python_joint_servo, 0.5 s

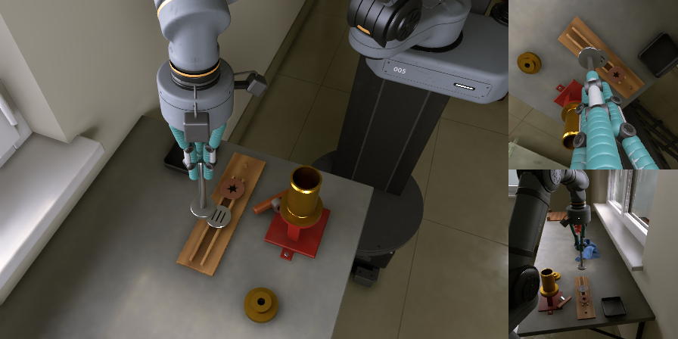R joints 33 -6 30 81 -22 78 -46, 565 -284 241, 5 -4 -100, -6 -100 3, 11. Torso joints 715. Base. Camera 929 -47 826, -55 -21 -81, -37 93 1
arm.servo_j([0.583, -0.101, 0.516, 1.414, -0.389, 1.354, -0.797])
arm.gripper.move(0.011)
torso.move(0.715)
base.move(0.000, 0.000, 0.000)

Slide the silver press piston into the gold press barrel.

arm.servo_j([0.489, -0.165, 0.165, 1.642, -0.466, 1.567, -0.734])
arm.gripper.move(0.001)
